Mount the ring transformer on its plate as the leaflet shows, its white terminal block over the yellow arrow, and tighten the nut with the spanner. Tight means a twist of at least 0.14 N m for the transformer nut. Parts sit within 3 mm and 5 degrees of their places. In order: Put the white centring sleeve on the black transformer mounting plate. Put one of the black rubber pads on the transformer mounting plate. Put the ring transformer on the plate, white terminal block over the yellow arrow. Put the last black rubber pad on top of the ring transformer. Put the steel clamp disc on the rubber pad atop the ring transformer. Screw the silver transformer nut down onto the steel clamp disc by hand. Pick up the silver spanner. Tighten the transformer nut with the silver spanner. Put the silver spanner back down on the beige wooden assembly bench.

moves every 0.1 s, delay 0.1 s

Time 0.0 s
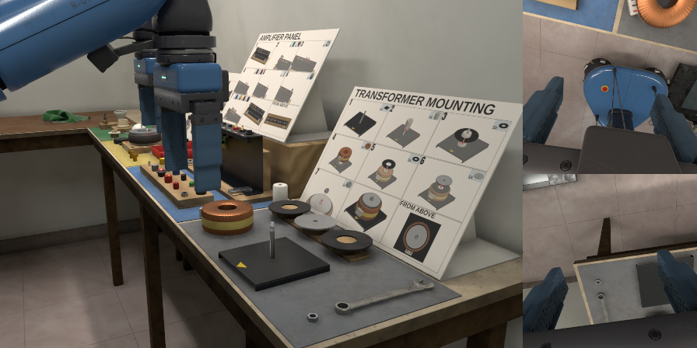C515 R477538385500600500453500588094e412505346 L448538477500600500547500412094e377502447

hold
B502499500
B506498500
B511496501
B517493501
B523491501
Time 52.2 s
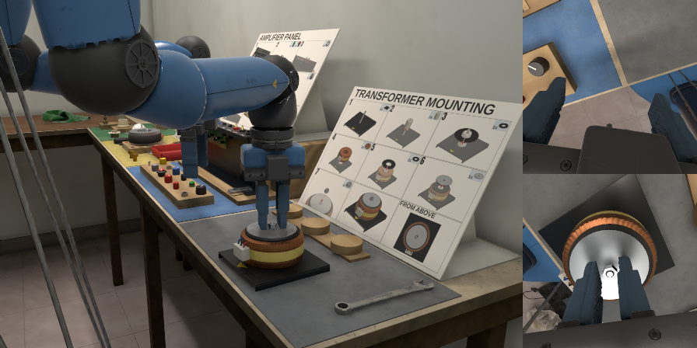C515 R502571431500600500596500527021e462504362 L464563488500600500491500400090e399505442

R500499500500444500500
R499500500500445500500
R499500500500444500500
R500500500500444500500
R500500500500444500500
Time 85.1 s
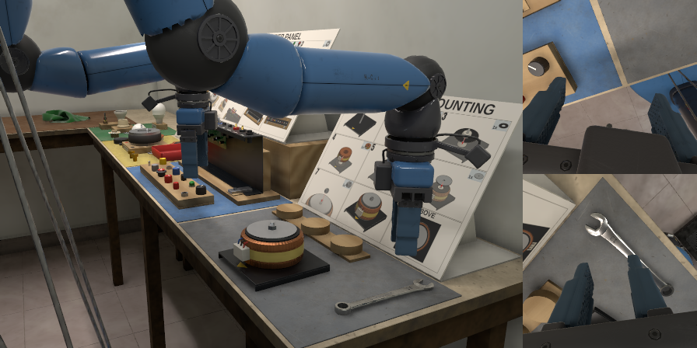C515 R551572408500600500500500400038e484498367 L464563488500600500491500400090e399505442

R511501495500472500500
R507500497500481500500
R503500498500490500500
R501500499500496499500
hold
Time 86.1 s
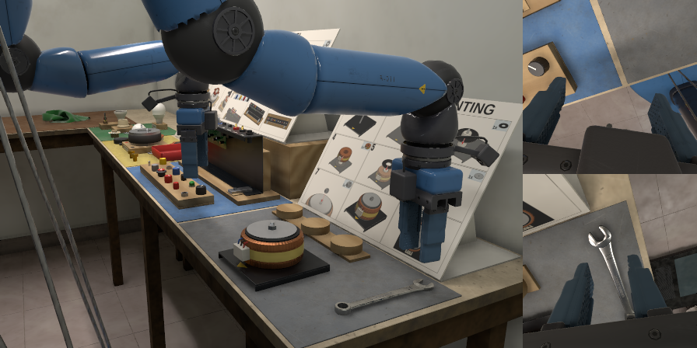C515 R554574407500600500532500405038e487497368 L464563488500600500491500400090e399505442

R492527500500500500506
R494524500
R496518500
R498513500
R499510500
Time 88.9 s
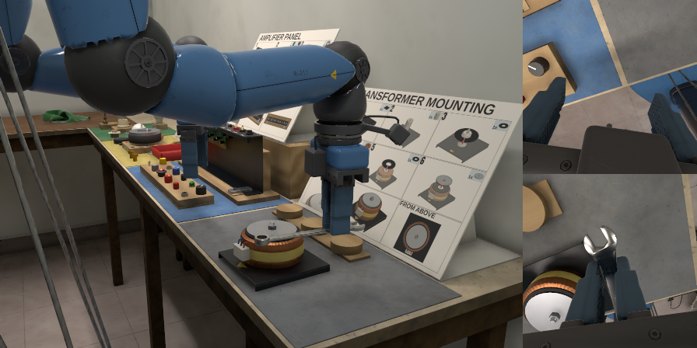C515 R520567416500600500528500404017e464504359 L464563488500600500491500400090e399505442

R451501514
R451501514500502501500
R453500513
R458500512501501501500
R471505510501501501500
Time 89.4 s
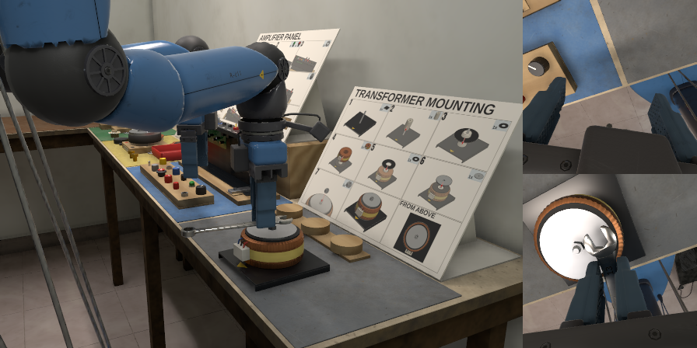C515 R496567422501600500526499403017e457505354 L464563488500600500491500400090e399505442

R484509508500501501500
R495511506
R501510504
R502506502
hold
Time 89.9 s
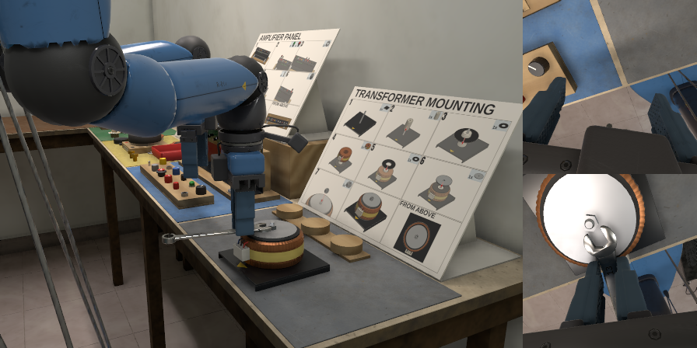C515 R491572426500600500525500403017e456505354 L465563488500600500491500400090e399505442

hold
hold
R500499502500503500500
R501500503500506500500
R502500504500505500500
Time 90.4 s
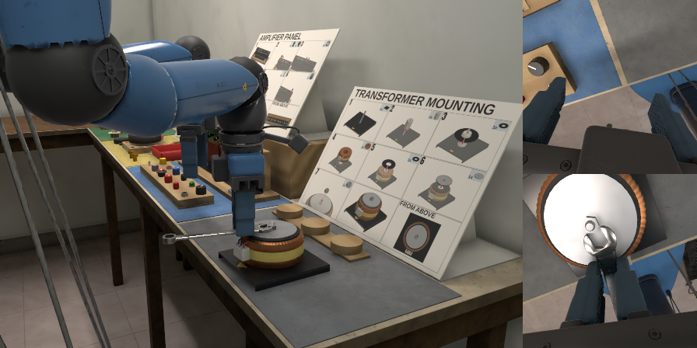C515 R491572426500600500521500402017e456505354 L464563488500600500491500400090e399505442

R502499503500503500500
R503499503500502500500
R504500503
R505500503
R504499503
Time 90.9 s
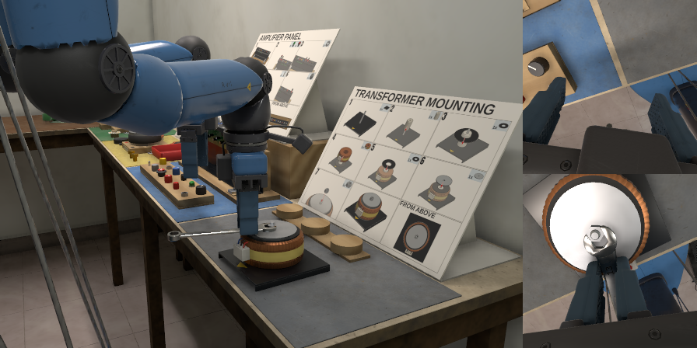C515 R493572428500600500517500401017e458505357 L464563488500600500491500400090e399505442

hold
hold
hold
R500500501500502500500
R500500502500505500500
R499499503500509500500
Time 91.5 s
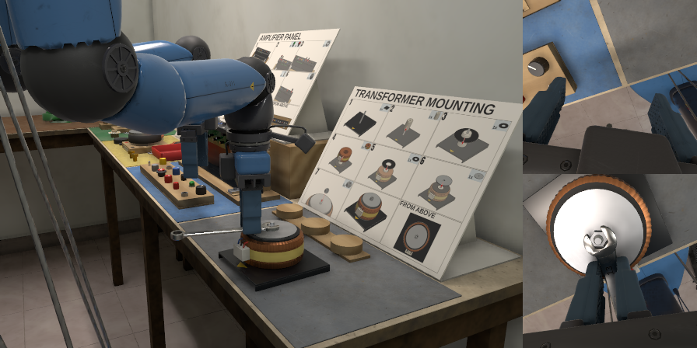C515 R494572428500600500515500401017e458505357 L465563488500600500491500400090e399505442

R499499504501513500500
R499499506501519500500
R499499508500524500500
R500499508500527500500
R501499509500528500500
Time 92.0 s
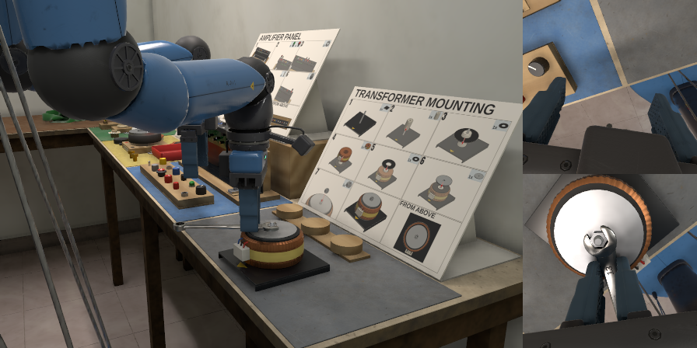C515 R494572431500600500485500401017e459505359 L465563488500600500491500400090e399505442

R502499509500528500500
R502499508500528500500
R503499508500529500500
R504499507500529500500
R505499507500529500500
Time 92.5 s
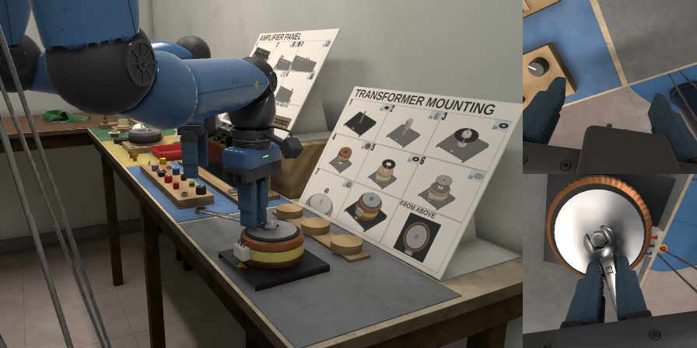C515 R495572436500600500435500424017e461504364 L465563488500600500491500400090e399505442

R506499506500529500500
R506499505500529500500
R506499504500529500500
R507499503500528500500
R506499502500526500500
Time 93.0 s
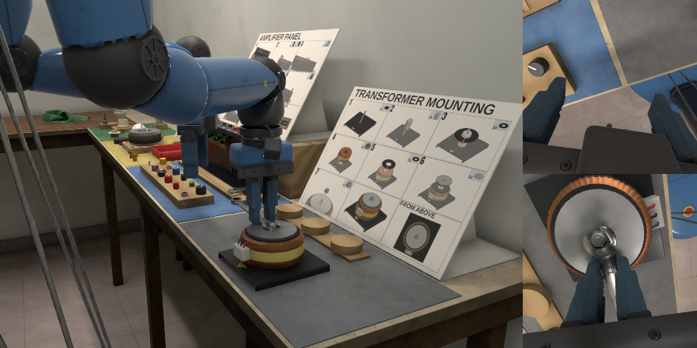C515 R499572439500600500405500469017e463503368 L465563488500600500491500400090e399505442

R505499501500521500500
R504499501500517500500
R502499500500512500500
R501499500500508500500
hold
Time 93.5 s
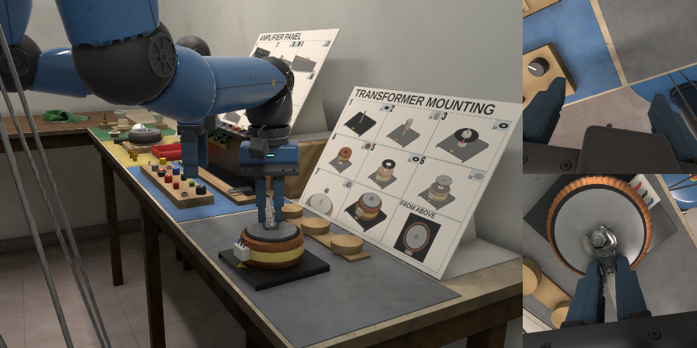C515 R502572440500600500400500503017e465502369 L465563488500600500491500400090e399505442

hold
R498499501500498500500
R496498503500495500500
R494497509
R495495511500497501500
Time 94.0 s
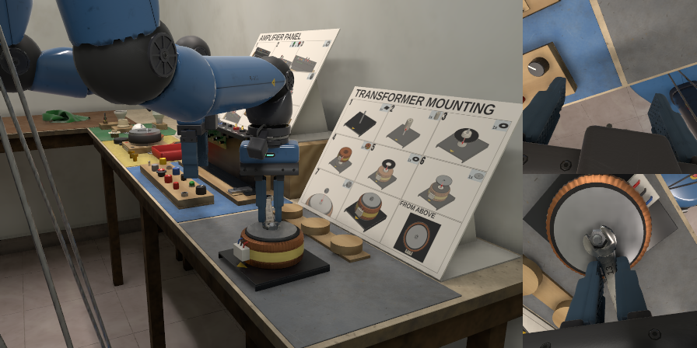C515 R502572440501600500400501503017e465502370 L465563488500600500491500400090e399505442

R501489506500493501500
R511484498500486500500
R524489486500474500500
R534497475500464500500
R538500471500460500500
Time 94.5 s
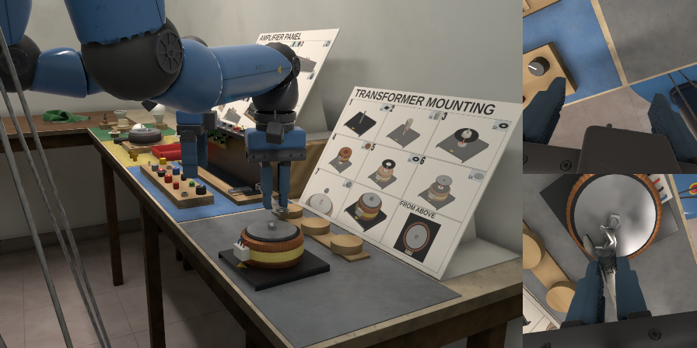C515 R508567439500600500404500471017e467502370 L464563488500600500491500400090e399505442

R538500471500460499500
R538499472500460499500
R538499472500459499500
R538499472500459499500
R538500472500459499500
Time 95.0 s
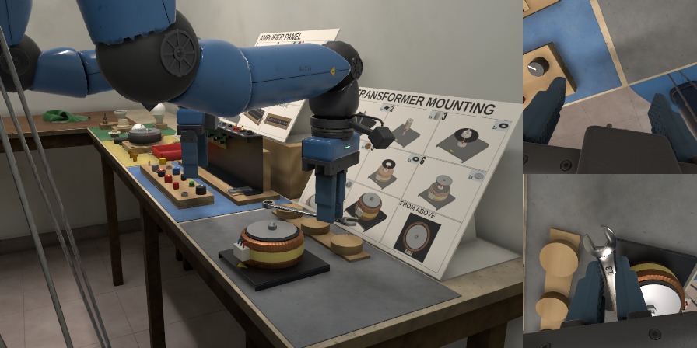C515 R529567423500600500453500412017e473502367 L464563488500600500491500400090e399505442

R538500472500459500500
R537502473500460500500
R532509476500465499500
R525519481500472499500
R514531489499483499500
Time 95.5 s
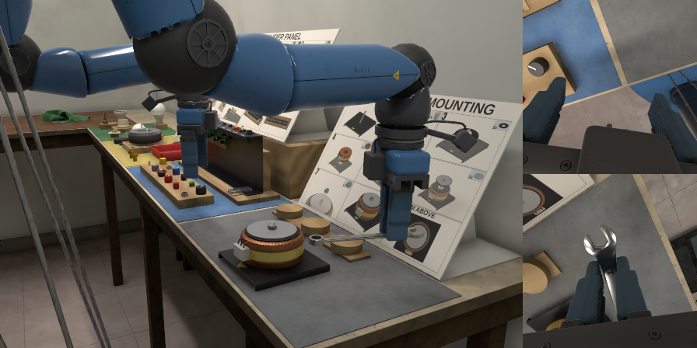C515 R548569409500600501518501402017e481500366 L465563488500600500491500400090e399505442

R505537496
R500532500
R500522501
R499515500
R499509500
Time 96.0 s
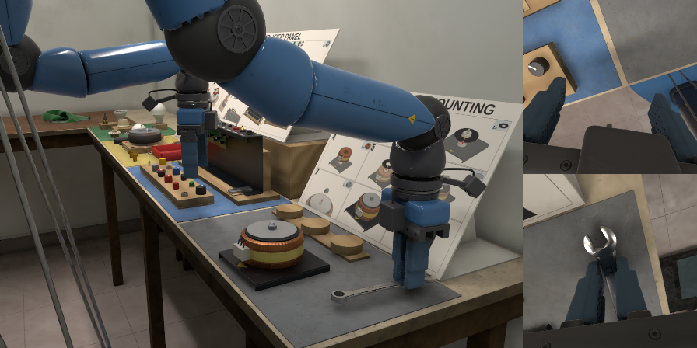C515 R552586406500600500532500405017e487497369 L465563488500600500491500400090e399505442

R499504500
hold
R500500500
hold
R500500500500500500527
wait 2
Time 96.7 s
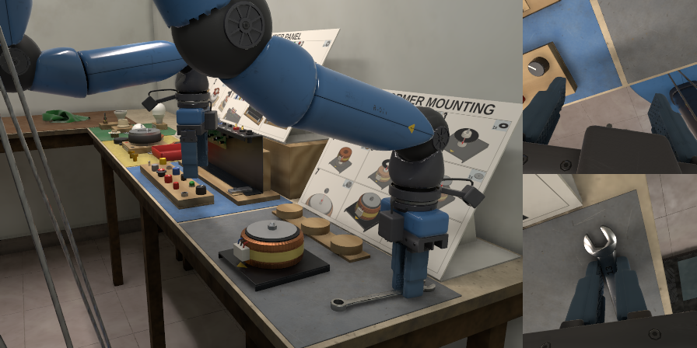C515 R551588406500600500532500405017e489496370 L464563488500600500491500400090e399505442

hold
hold
hold
R500499500
R500494500
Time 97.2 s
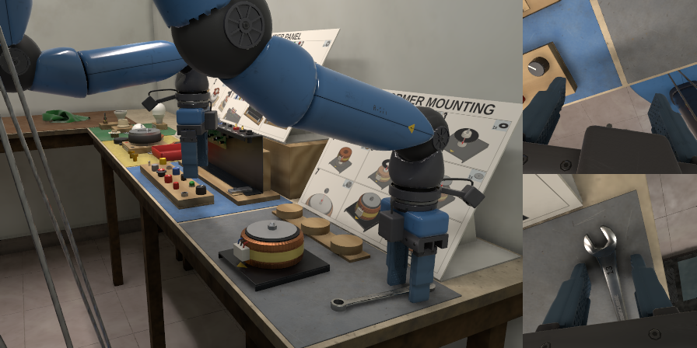C515 R551588406500600500532500405044e489496370 L464563488500600500491500400090e399505442

R500487500
R500475500
R499465500
R499461500
R500462500
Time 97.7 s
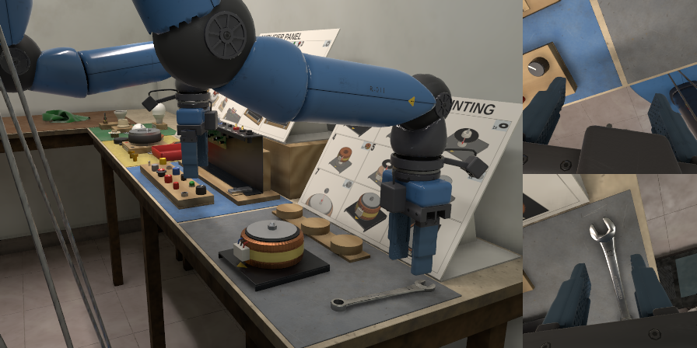C515 R551573407501600500532500405044e483499367 L464563488500600500491500400090e399505442

R500472500
R500484500
R500492500
hold
hold
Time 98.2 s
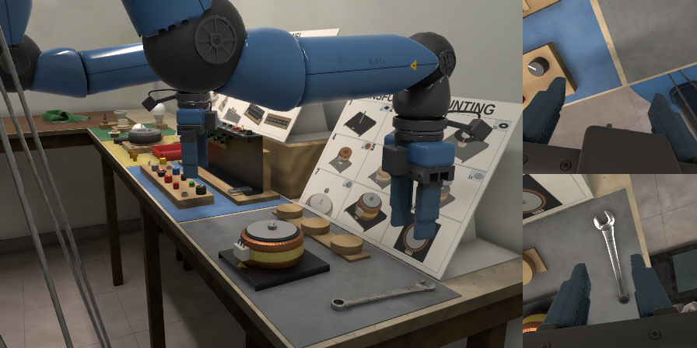C515 R551564407500600500532500405044e482499366 L465563488500600500491500400090e399505442

hold
hold
hold
hold
hold
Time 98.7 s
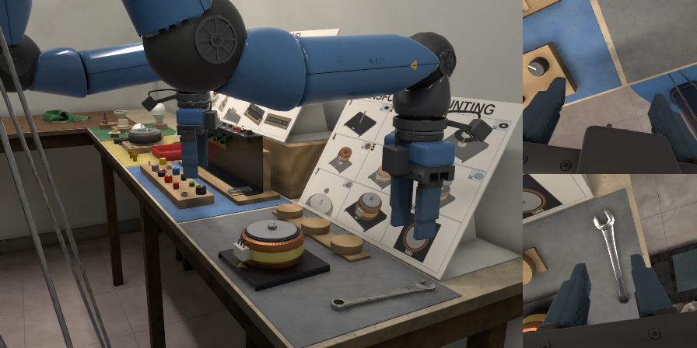C515 R551564407500600500532500405044e482499366 L464563488500600500491500400090e399505442

hold
hold
hold
hold
hold
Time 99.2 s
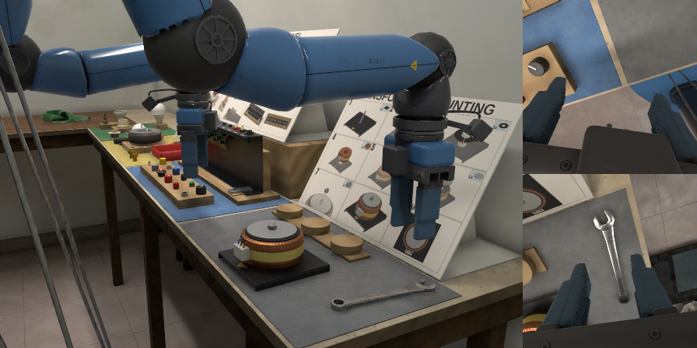C515 R551565407500600500532500405044e483499366 L464563488500600500491500400090e399505442

done
